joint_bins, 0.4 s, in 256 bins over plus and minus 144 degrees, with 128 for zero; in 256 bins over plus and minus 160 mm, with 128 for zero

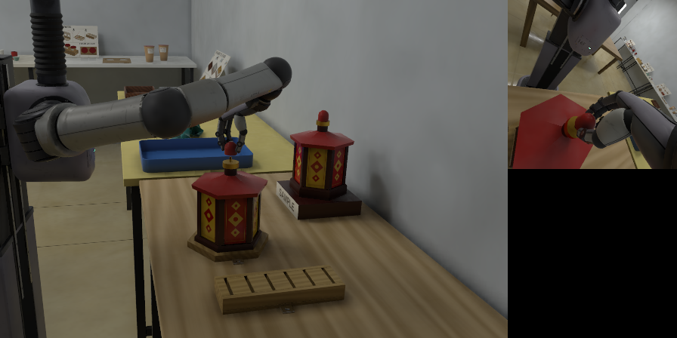R joints 107 33 86 77 -40 -102 -87, 449 -62 246, -3 -5 -100, -76 65 -1, 22, tips 12 21 104, 17 56 105, 3 56 104, -10 50 102. Torso joints 731. Base. Camera 343 -1185 564, 13 94 -31, 99 -13 4

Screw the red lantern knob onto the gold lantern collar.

128 128 128 128 128 128 128 23 128 128 128 128 128 128 128 128 128 128 128 128 128 128 128 128
